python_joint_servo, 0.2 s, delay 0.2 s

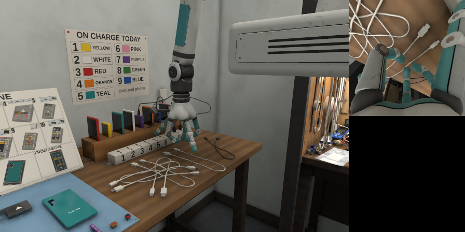R joints 7 52 115 0 13 94, 489 -55 67, 0 0 -100, -20 -98 0, 20, tips 0 -18 132, 112 -36 130, 10 14 133, -11 14 133, -112 -36 130. Torso joints 851. Base. Camera -31 560 354, 65 -72 -23, -74 -67 -1
arm.servo_j([0.129, 0.907, 2.005, -0.003, 0.230, 1.649])
arm.gripper.move(0.020)
arm.move_thumb(0.000, -0.018, 0.132)
arm.move_index(0.112, -0.036, 0.130)
arm.move_middle(0.010, 0.014, 0.133)
arm.move_ring(-0.011, 0.014, 0.133)
arm.move_little(-0.112, -0.036, 0.130)
torso.move(0.851)
base.move(0.000, 0.000, 0.000)

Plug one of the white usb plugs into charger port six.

arm.servo_j([0.131, 1.036, 1.933, -0.004, 0.171, 1.647])
arm.move_index(0.113, -0.037, 0.129)
arm.move_ring(-0.011, 0.015, 0.133)
arm.move_little(-0.113, -0.037, 0.129)
